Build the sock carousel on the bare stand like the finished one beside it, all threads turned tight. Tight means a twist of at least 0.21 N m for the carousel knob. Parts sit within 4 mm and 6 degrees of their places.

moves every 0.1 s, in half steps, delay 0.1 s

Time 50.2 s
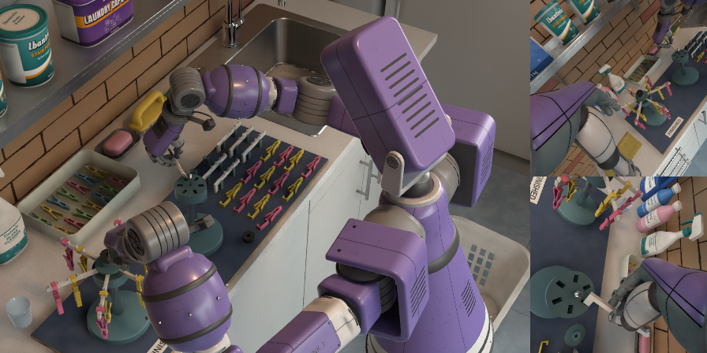C542 R449809603517589542416535459002t515538624i524555625m506554625r490543555e529774611 L450756471500600500562500422090t515506624i523401625m506401625r490460566e494765418

hold
R500504500493500498500
R499510501489500497500
R499512501
R500510500
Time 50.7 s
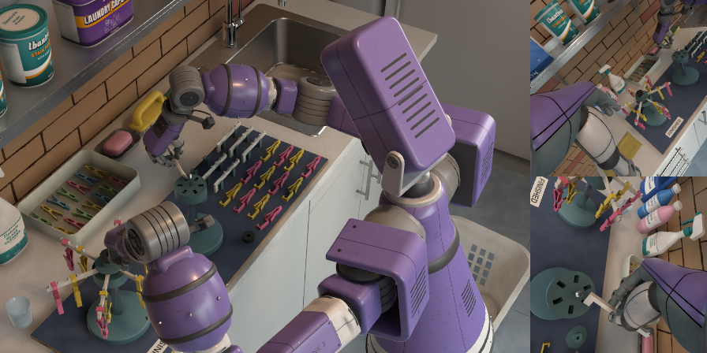C542 R449811603518591538417535457002t515538624i524555625m506554625r490543555e529775610 L450756471500600500562500422090t515506624i523401625m506401625r490460566e494765418

R502506496
R500504494 L500500500
R500502497494498503500
R501504501487498507500
R505504506481498509500
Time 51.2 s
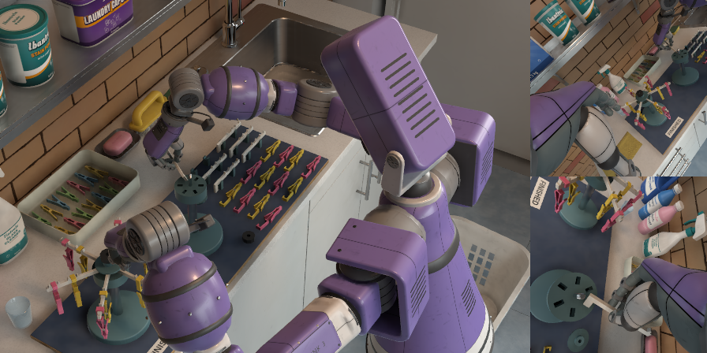C542 R449812602518591537417534456002t515538624i524555625m506554625r490543555e529776610 L450756471500600500562500422090t515506624i523401625m506401625r490460566e494765418

R505504509475498512500
R507506510473496514500e531522531
R507506510473496514500e533522530
R507504510473496514500
R505506512474498513500
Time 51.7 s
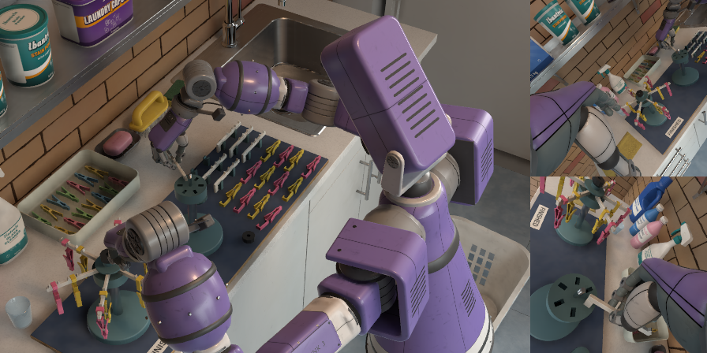C542 R450813604505599515416512448002t515538624i524554625m506554625r490543555e537782618 L450756471500600500562500422090t515506624i523401625m506401625r490460566e494765418

R505506512474498513500
R505506509475498512500
R504510507486498508500
R501514504494498503500
R500516500
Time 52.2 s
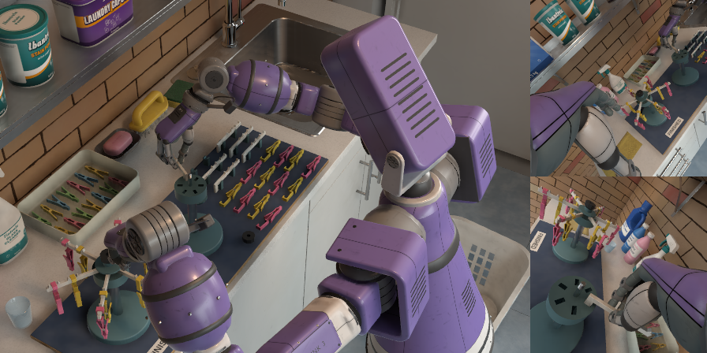C542 R451815605496600496416494446002t515538624i524555625m506554625r490543555e542788621 L450756471500600500562500422090t515506624i523401625m506401625r490460566e494765418

R500516500
R500512500
hold
hold
hold
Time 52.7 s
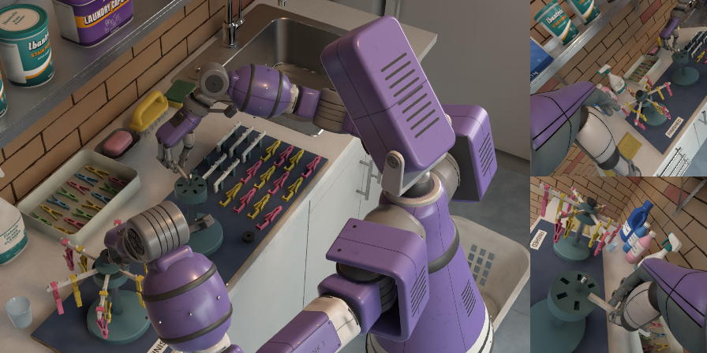C542 R450818605496600496416494445002t515538624i524555625m506554625r490543555e542789621 L450756471500600500562500422090t515506624i523401625m506401625r490460566e494765418

Rt501505498i499498499m500497499
Rt501500500i500500501m500499500
Rt500499500i500501500m500501500
Rt500499500i500502500m500502500
Rt500498500i500502500m500503500
Rt500497500i500503500m500503500
Rt500492500i500509500m500509500r500498504
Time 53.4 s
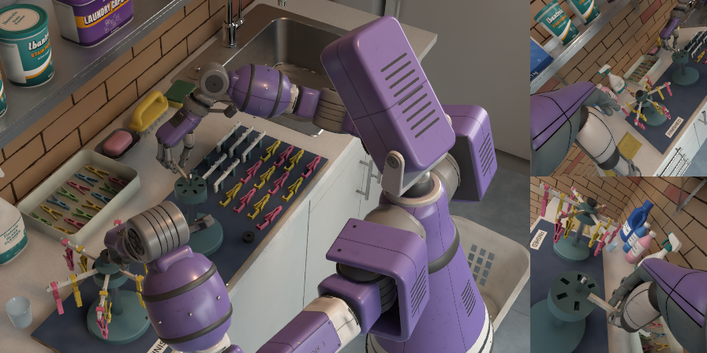C542 R450818605496600496416494445007t515535624i524557626m506557626r490543555e542789621 L450756471500600500562500422090t515506624i523401625m506401625r490460566e494765418

Rt500487500i500514500m500514500r500499505
Rt500483500i500517500m500518500r500499505
Rt500482500i500518500m500518500r500499506
Rt500482500i499518500m500518500r500499505
Rt500482500i499518500m500518500r500499504
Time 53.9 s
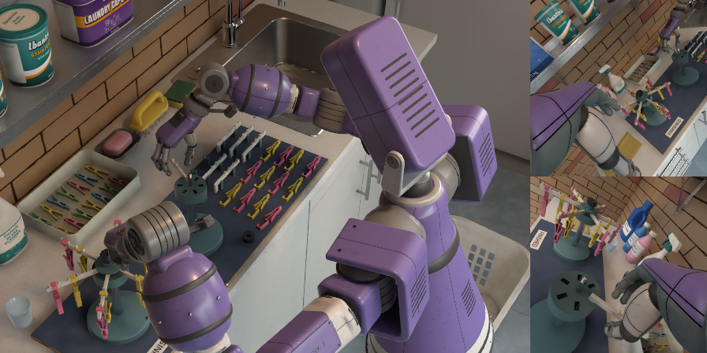C542 R450818605496600496416494445049t515515624i524579626m506579626r490541563e542789621 L450756471500600500562500422090t515506624i523401625m506401625r490460566e494765418

Rt500481500i500517500m500518500r500500502
Rt500488499i500512499
Rt500494499m500506499r500500501
Rt500499500
R501490501
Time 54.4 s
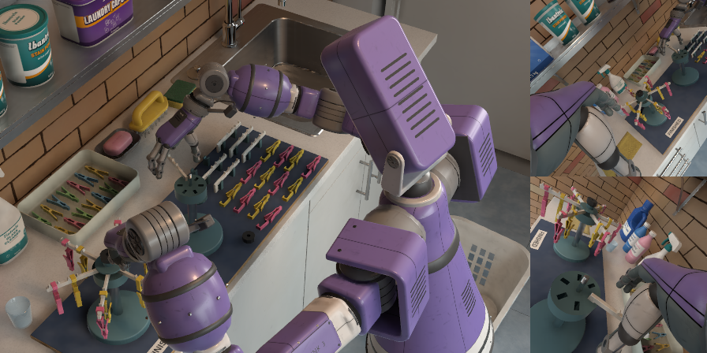C542 R450818605496600496416494445090t515495624i524599625m506599625r490540566e542789621 L450756471500600500562500422090t515506624i523401625m506401625r490460566e494765418

R501472501
R510458488501502499500
R523458463503504497500
R535470441506504495500
R540492428506506495500
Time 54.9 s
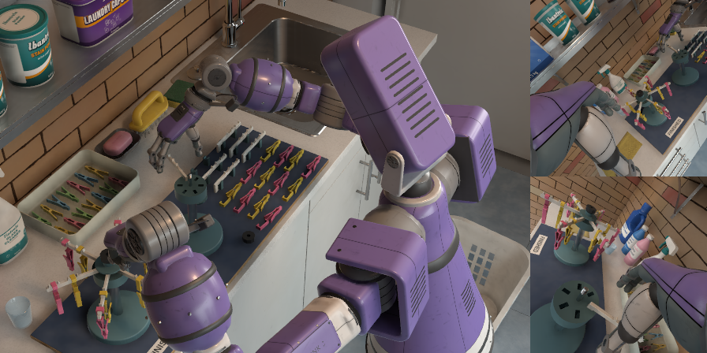C542 R454810601497600497415496447090t515494625i524599625m506599625r490540566e544787623 L450756471500600500562500422090t515506624i523401625m506401625r490460566e494765418

R532514440503504494500
R518528467502502496500
R506526492
R501514501
hold
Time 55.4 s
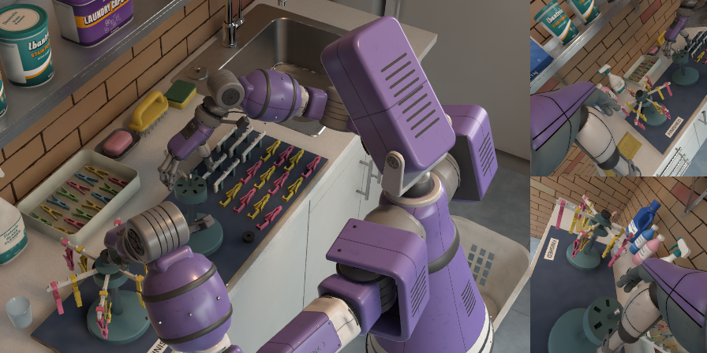C542 R459814591500600500414500449090t515494625i524599625m506599625r490540566e546790623 L450756471500600500562500422090t515506624i523401625m506401625r490460566e494765418

hold
hold
R499522499
R497540500
R499546501e508516500
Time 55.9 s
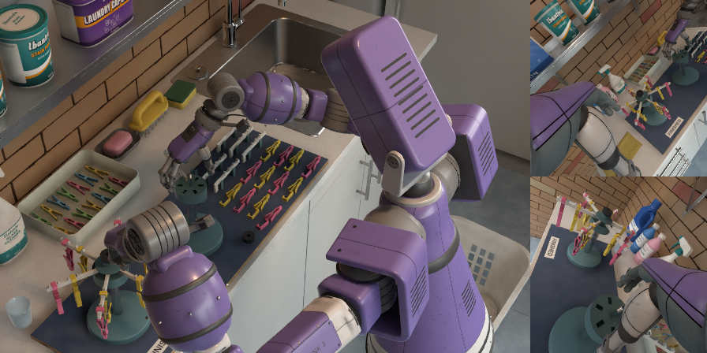C542 R459818591500600500414500449090t515494625i524599625m506599625r490540566e546792623 L450756471500600500562500422090t515506624i523401625m506401625r490460566e494765418

R499536501
R500522500
hold
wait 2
Rt500504500i500494500m500494500
hold
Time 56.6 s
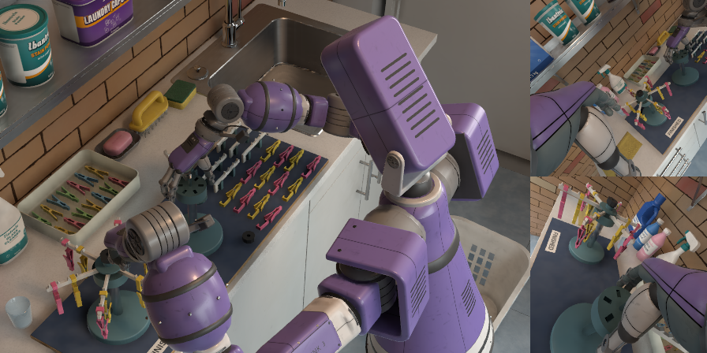C542 R459823591500600500414500449090t515494625i524599625m506599625r490540566e547794623 L450756471500600500562500422090t515506624i523401625m506401625r490460566e494765418

Rt500504500i500494500
Rt500503499i500495500m500495500
Rt500503499i500494500m500495500
Rt500504500i500494500m500495500
Rt500506500i500494500m500495500
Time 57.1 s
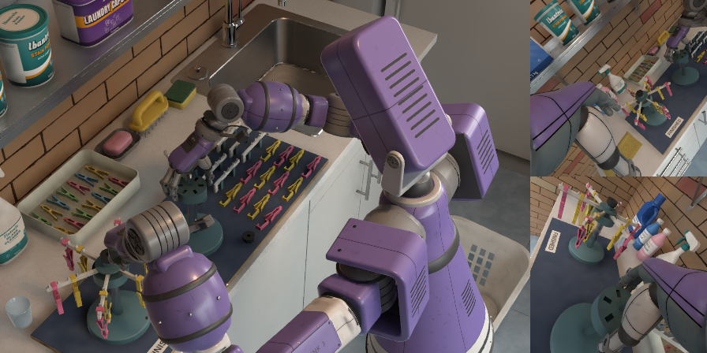C542 R459823591500600500414500449073t515501624i524589625m506590625r490540566e547794623 L450756471500600500562500422090t515506624i523401625m506401625r490460566e494765418

Rt500507500i500499500m500495500
Rt500501500i500499500m500499500
Rt501518500i499490500m500492499r500500499
Rt502536496i499481499m500483497r500500497
Rt503549489i498475497m499476495
R500496500500504500500i498475497r500500497
R500488500500512500500t503549488i498474496m499475494r500500497
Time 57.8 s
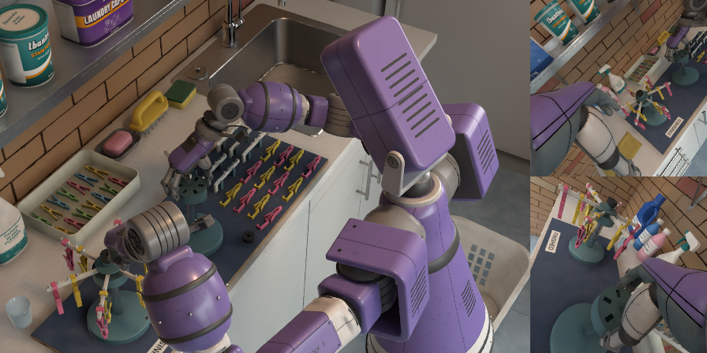C542 R459823591500600500414500449066t515506624i524586625m506587625r490540563e547794623 L450756471500600500562500422090t515506624i523401625m506401625r490460566e494765418

R500484500500520500500
R499484501501528501500m500475494r500500497
R500486500500534503500
R501486499500538503500i497474496r500501497
R501486499499536501500
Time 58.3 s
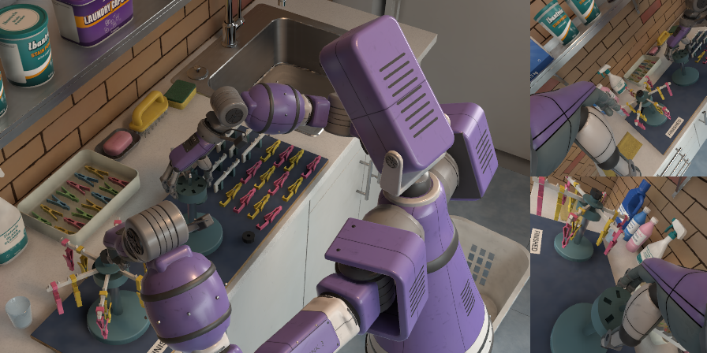C542 R459823591500600500405500470065t514506625i524585625m506587625r490541559e549795624 L450756471500600500562500422090t515506624i523401625m506401625r490460566e494765418

R500488500500536500500
R501492499500536500500t505549487r500501498
R500492497500536500500
R501490499500536500500
R501490499500536500500
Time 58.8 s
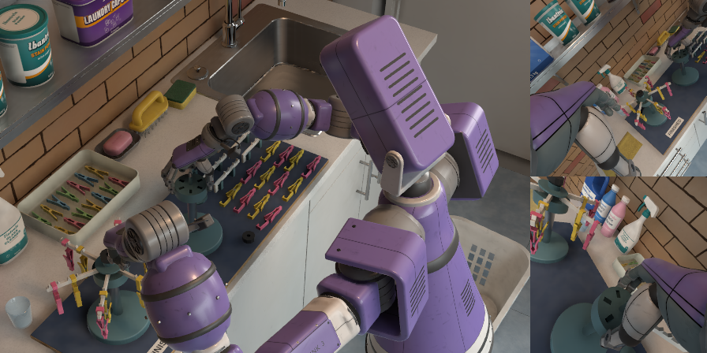C542 R459822591500600500400500503065t515506625i524586625m506587625r490542556e548796623 L450756471500600500562500422090t515506624i523401625m506401625r490460566e494765418

R501490499500536500500
R501490499500536500500
R501494499500530500500e486494494
R501502499501518501500
R501504499501508499500
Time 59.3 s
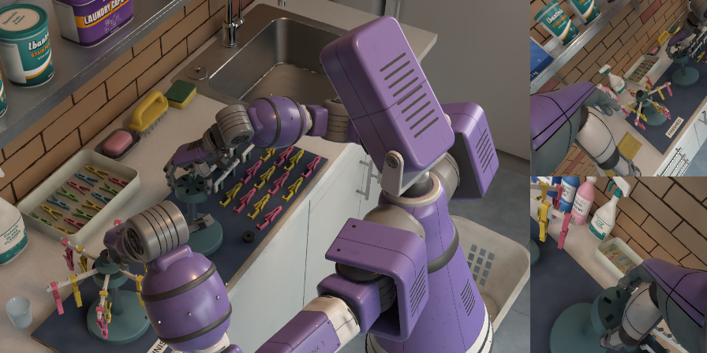C542 R459823591500600499405500532065t515506625i524586625m506587625r490542556e545796620 L450756471500600500562500422090t515506624i523401625m506401625r490460566e494765418

R503502500
hold
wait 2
Rt501525497i499486499m500487498
Rt500499500i500499500m500499500
Ri500501500m500501500
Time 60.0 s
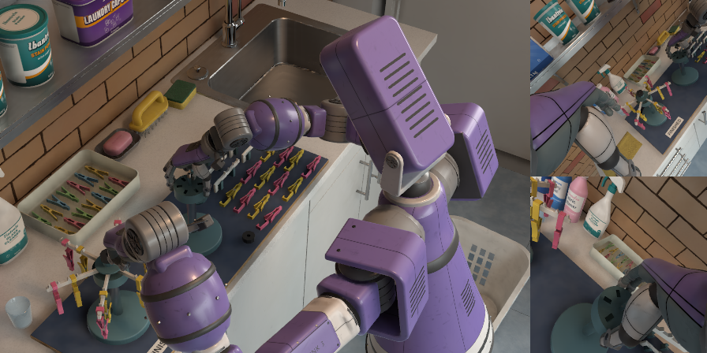C542 R459823591500600500406500534066t516506625i524587625m506588625r490542556e545796620 L450756471500600500562500422090t515506624i523401625m506401625r490460566e494765418

Rt500498500i500501500m500501500
Rt500498500i500501500m500501500
Rt500498500i500501500m500501500
Rt500492499i499507500m500507500r500499504
Rt500490499i499514499m500514499r500498506
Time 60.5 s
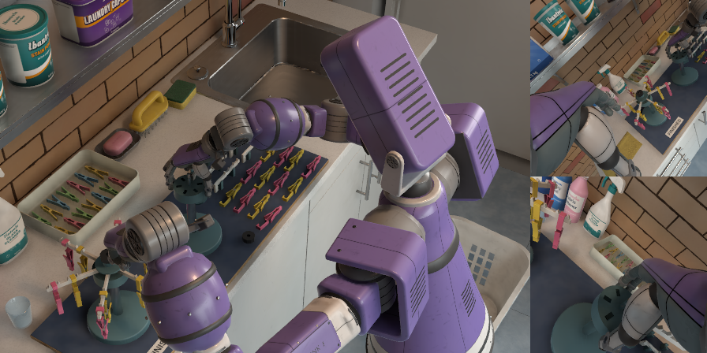C542 R459823591500600500406500534076t516502625i524592625m506593626r490542557e545796620 L450756471500600500562500422090t515506624i523401625m506401625r490460566e494765418

Ri499513499m500514499r500498506
Rt500496500i500505500m500506500r500499506
Ri500498500m500498500
Ri500495501m500494501r500500503
Rm500495500
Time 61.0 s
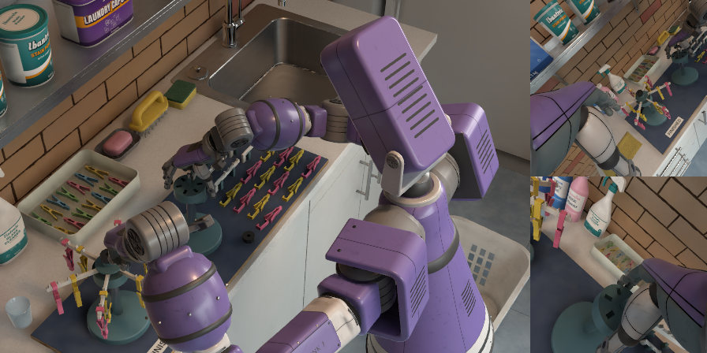C542 R459823591501600500406500534094t515493624i524601625m506603625r490540565e545796620 L450756471500600500562500422090t515506624i523401625m506401625r490460566e494765418

R500498500t500501500
R500486500m500499500
R500462500
R500450500
R500450500
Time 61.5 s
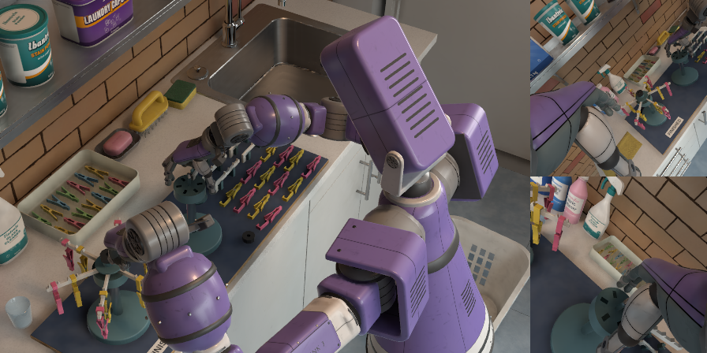C542 R459817591500600500406500534090t515494624i524599625m506599625r490540566e543793620 L450756471500600500562500422090t515506624i523401625m506401625r490460566e494765418

R500468500
R499482499
hold
hold
hold
R518484511t499507501i500495500m500495500
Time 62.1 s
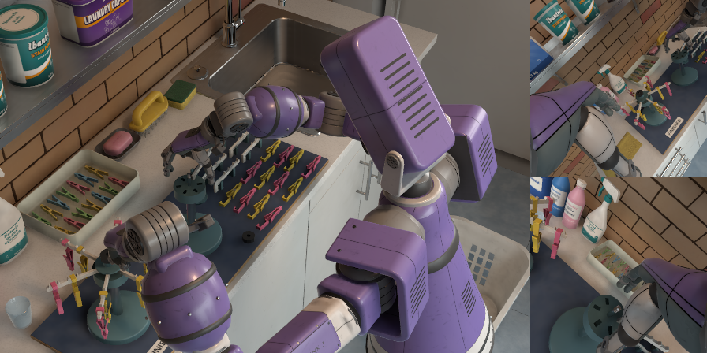C542 R459813591501600500406501534090t516494624i524599625m506599626r490540566e542791620 L450756471500600500562500422090t515506624i523401625m506401625r490460566e494765418

R537466520t499513500i500489500m500489500
R560448532501498501500t500513500i500489500m500489500
R571448535500496500500t500511500i500489500m500488500
R577482527500494500500t500511500i500489500m500488500
R576528512499494499500t500505500i500489500m500489500
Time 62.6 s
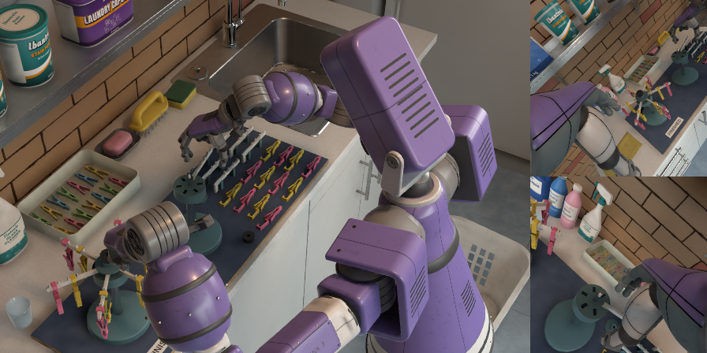C542 R470804597500600500405500532064t515508624i524587626m506587626r490540566e550788627 L450756471500600500562500422090t515506624i523401625m506401625r490460566e494765418

R560570494499496499500t500503500i500496500m500495500e564532522
R542590483500496500500t500503500i500497500m500497500
R531602477
R529606476500496497500i500497500m500497500
R531602477t501510498i500493499m500494498r500501498
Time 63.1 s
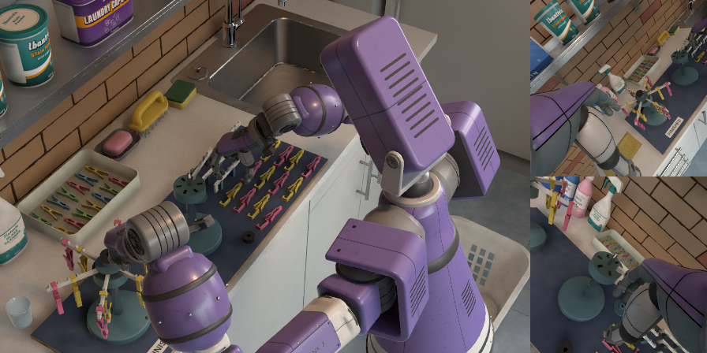C542 R485823595500600500404500528046t515516625i524577626m506576626r490540566e567800631 L450756471500600500562500422090t515506624i523401625m506401625r490460566e494765418

R531602477500496500500t500501500i500499500m500501500r500500501
R528596480m500502500r500500501
R523586484500498500500
R513568488i500502500
R504548496
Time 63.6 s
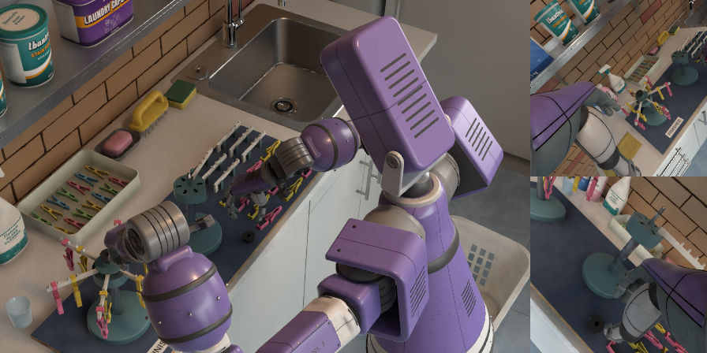C542 R492848590500600500403500526043t515518624i524575626m506576625r490540566e577810628 L450756471500600500562500422090t515506624i523401625m506401625r490460566e494765418

R500522500
R500508500
hold
hold
R500520500e504500499
R499540499e507506496
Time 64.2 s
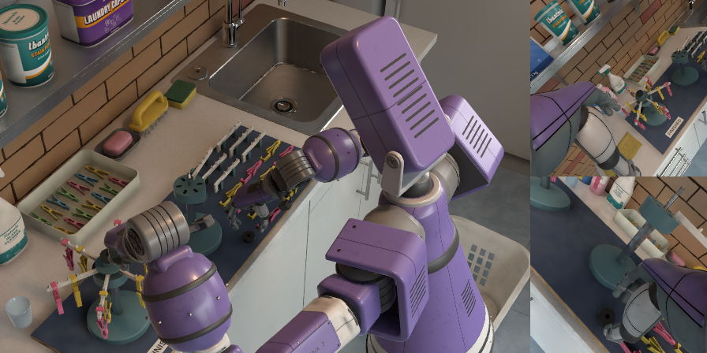C542 R492852589500600500403500526044t515518624i524576626m506576625r490540566e577811627 L450756471500600500562500422090t515506624i523401625m506401625r490460566e494765418

R500546500e507512493
R500538497
R500520500
R500506500
hold
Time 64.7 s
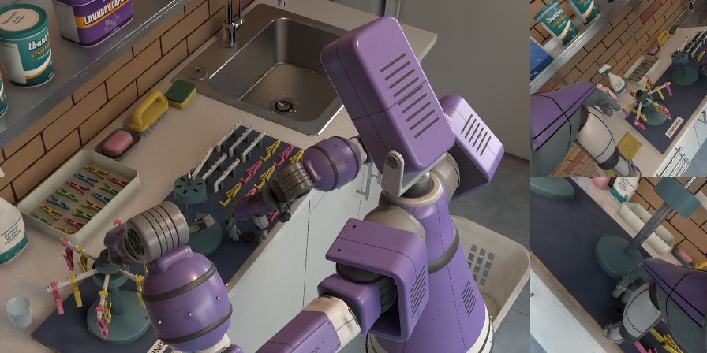C542 R492861589500600500403500526044t515518624i524577626m506576625r490540566e578813626 L450756471500600500562500422090t515506624i523401625m506401625r490460566e494765418

hold
R500478500
R501460501
R500454503
R499464501
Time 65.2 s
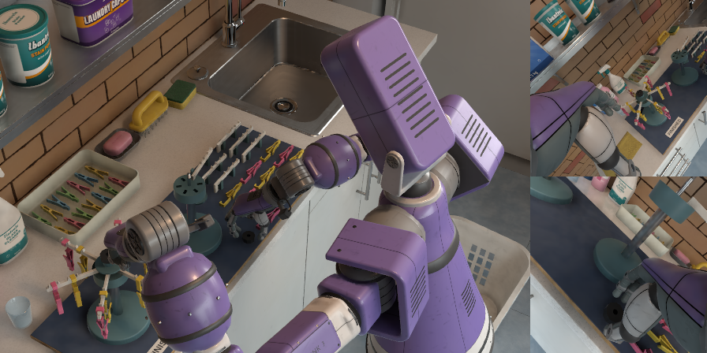C542 R492856589500600500403500526044t515518624i524577626m506576625r490540566e578811627 L450756471500600500562500422090t515506624i523401625m506401625r490460566e494765418

R499478499
R500492500
hold
hold
R500520500
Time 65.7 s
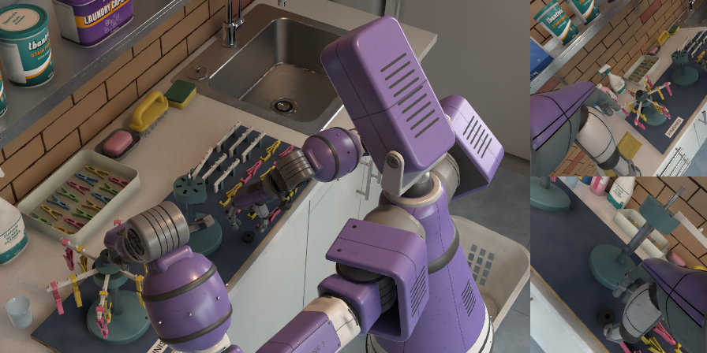C542 R492852589500600500403500526044t515518624i524577626m506576625r490540566e577811628 L450756471500600500562500422090t515506624i523401625m506401625r490460566e494765418

R500540500
R500546500
R500536500
R500522500
hold
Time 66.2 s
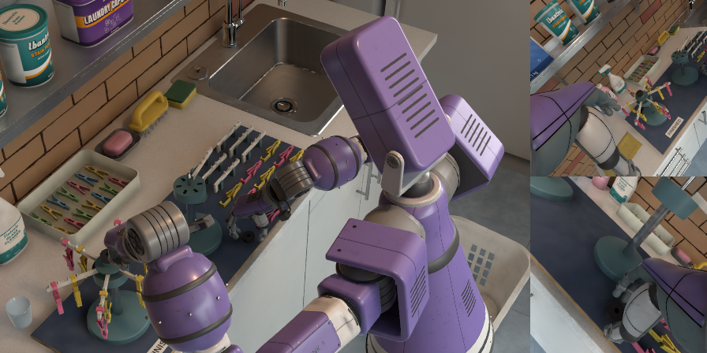C542 R492861589500600500403500526044t515518624i524577626m506576625r490540566e579814626 L450756471500600500562500422090t515506624i523401625m506401625r490460566e494765418

hold
hold
R500480500
R500460500
R500454500
R500462500e492482512
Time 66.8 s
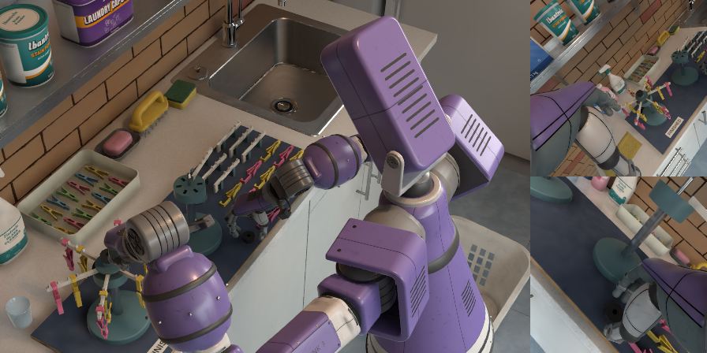C542 R492856589500600500403500526044t515518624i524577626m506576625r490540566e578812627 L450756471500600500562500422090t515506624i523401625m506401625r490460566e494765418

R500478500
hold
hold
hold
R500520500
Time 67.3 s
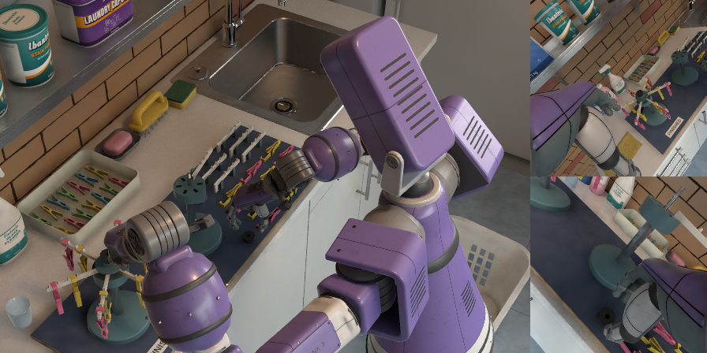C542 R492852589500600500403500526044t515518624i524577626m506576625r490540566e577810628 L450756471500600500562500422090t515506624i523401625m506401625r490460566e494765418

R500540500
R500546500
R499536499
R499520499
R501508499
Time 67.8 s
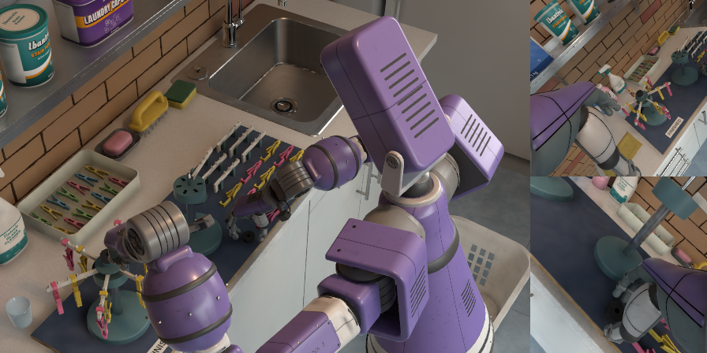C542 R492861589500600500403500526044t515518624i524577626m506576625r490540566e578814626 L450756471500600500562500422090t515506624i523401625m506401625r490460566e494765418

hold
hold
R499478501
R499460501
R500454500
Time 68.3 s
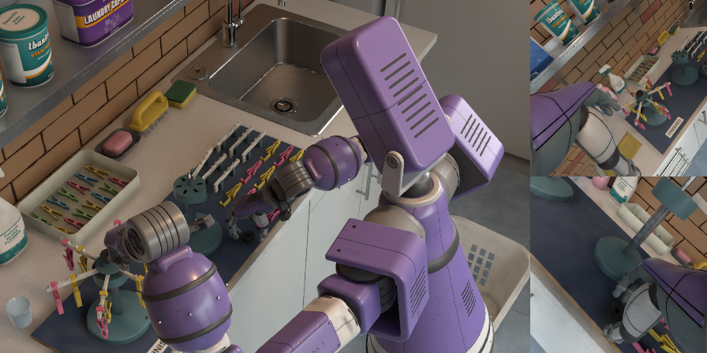C542 R492857589500600500403500526044t515518624i524577626m506576625r490540566e578812627 L450756471500600500562500422090t515506624i523401625m506401625r490460566e494765418

R501464501
R500476500
hold
hold
hold
R500522500
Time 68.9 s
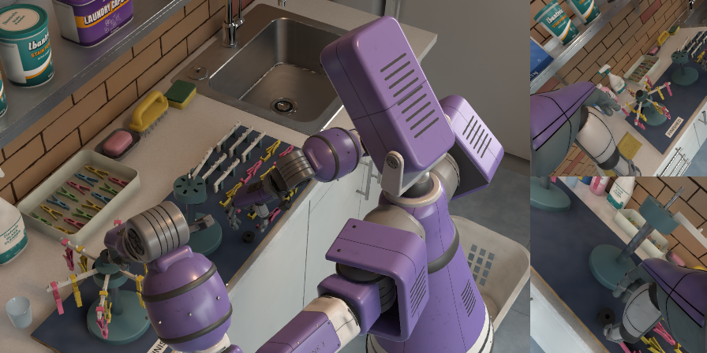C542 R492852589500600500403500526044t515518624i524577626m506576625r490540566e577811628 L450756471500600500562500422090t515506624i523401625m506401625r490460566e494765418

R500542500
R500548500
R500536500
R500522500e504500499
Re503496503
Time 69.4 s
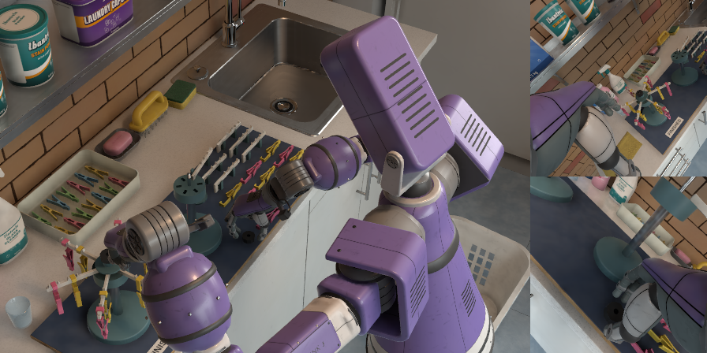C542 R492861589500600500403500526044t515518624i524577626m506576625r490540566e579814626 L450756471500600500562500422090t515506624i523401625m506401625r490460566e494765418

hold
hold
Rt500503500i500497500m500497500
Rt500506500i500495500m500495500
Ri500495500m500495500
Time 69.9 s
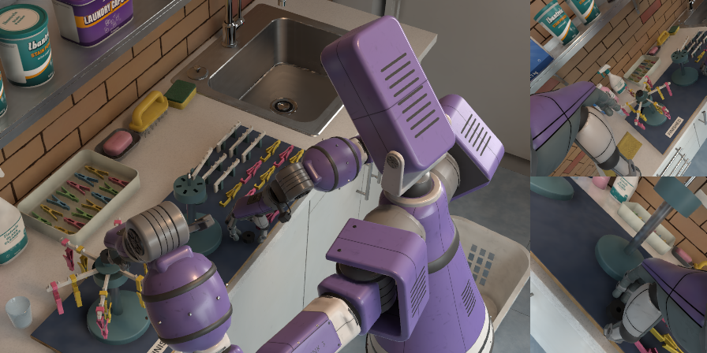C542 R492861589500600500403500526039t515520625i524574625m506574625r490540566e579813626 L450756471500600500562500422090t515506624i523401625m506401625r490460566e494765418

Rt500505500i500495500m500495500
Rt500504500i500495500m500495500
Rt500504500i500495500m500495500
Rt500505500i500495500m500495500
Rt500500499i500495500m500500499
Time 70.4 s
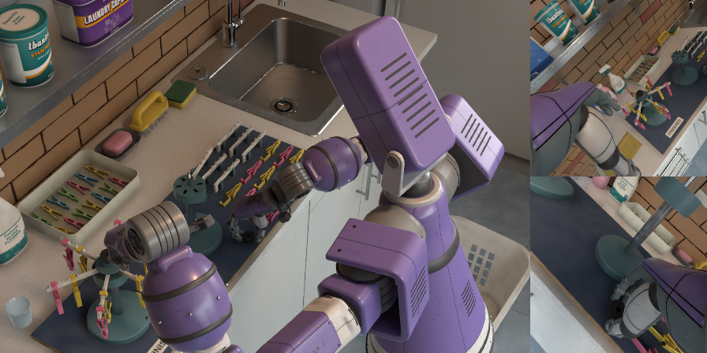C542 R492861589500600500403500526027t515525625i524567626m506567626r490540566e579813626 L450756471500600500562500422090t515506624i523401625m506401625r490460566e494765418

Rt500502500i500499500m500499500
Rt501509498i500497499m500496499r500500499
Rt501516496i499495498m500493498r500500497
Rt501514496
R500498500t501513497i499493499r500500497
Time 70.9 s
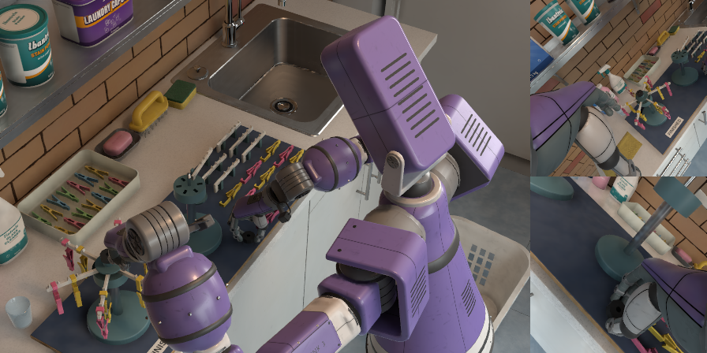C542 R492861589500600500403500526025t515527624i524566625m506567625r490540564e579813626 L450756471500600500562500422090t515506624i523401625m506401625r490460566e494765418

R500486500i499493498r500500497
R500470500m500493497
R500458500t501513497r500500497
R500454500
R500462500m500494498r500501497
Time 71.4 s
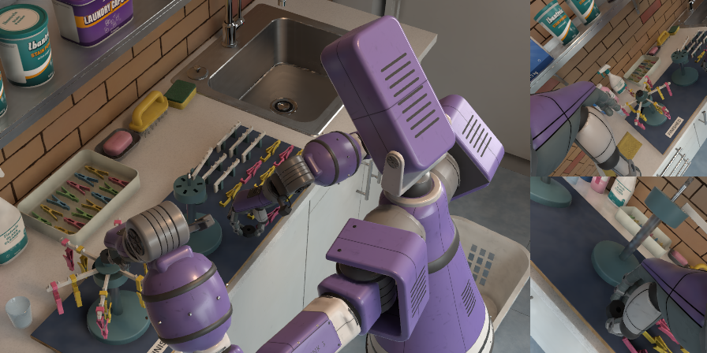C542 R492854589500600500403500526025t515526624i524565625m506566625r490540560e577811627 L450756471500600500562500422090t515506624i523401625m506401625r490460566e494765418

R500472500
hold
R500496500t501514497r500501498
hold
hold
R488500475
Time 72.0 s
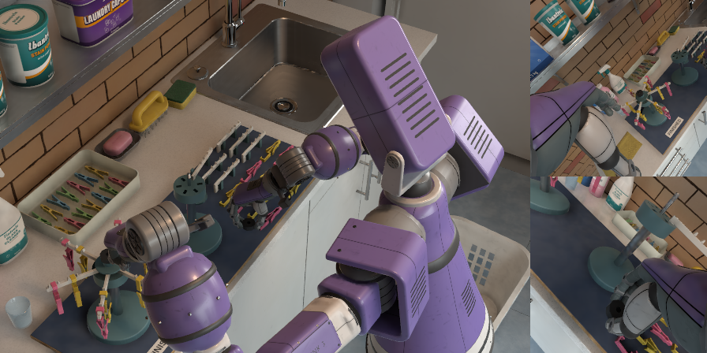C542 R492850589500600500403500526025t515526625i524565625m507566625r490542556e577810628 L450756471500600500562500422090t515506624i523401625m506401625r490460566e494765418

R475502449
R461502422e431526460
R453502410e417526448
R448502399e411526435
R449504397e415524429
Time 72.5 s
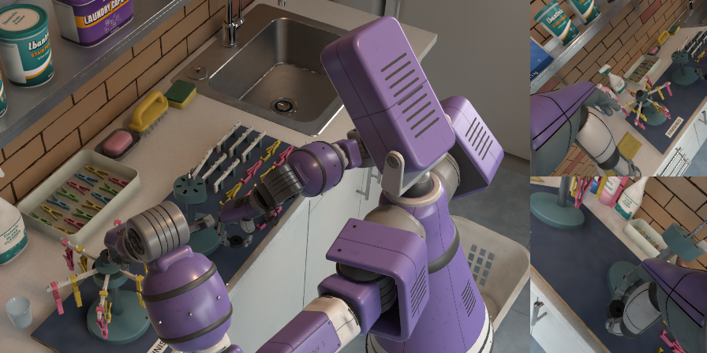C542 R482851570501600500403501526025t515526625i524565625m507566625r490542556e559816616 L450756471500600500562500422090t515506624i523401625m506401625r490460566e494765418

R449504400e422516425
R454510409e435514427
R469530436t502515496m499493498r500501499e464516446
R484550465t502517495i499493498m499492497e493518469
R496550490i499492498
